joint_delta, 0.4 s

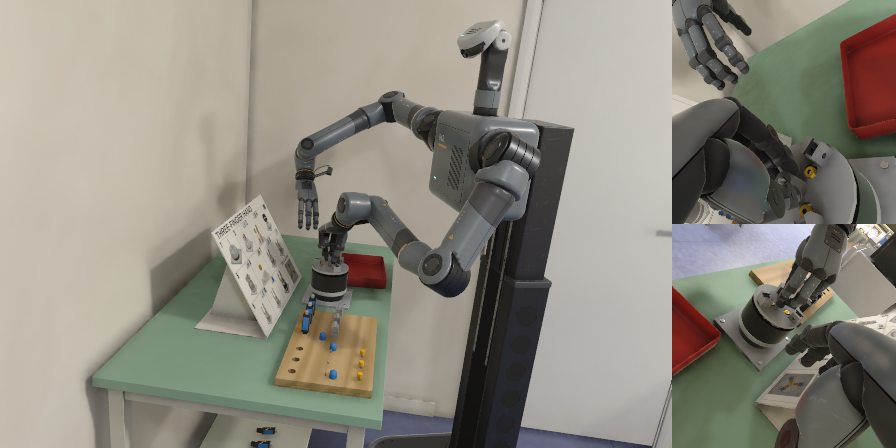R joints 47 98 -70 105 138 -57 -91, 427 -378 171, -1 1 -100, 4 100 1, 96, tips 17 -22 117, 30 115 118, 6 116 119, -19 116 116. L joints 27 18 -64 112 28 -64 3, 388 -148 131, 5 -3 -100, -27 96 -5, 6, tips 16 -36 123, 25 -59 125, 6 -59 124, -14 -43 56. Torso joints 760. Base. Camera 692 1313 679, -20 -94 -29, -98 18 8

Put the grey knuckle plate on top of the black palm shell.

R500500500499500500500500t500499500i500500500m500501500r500500500 L496499495488496514496494t505471487i499517493m500514493r500500500 B500500500
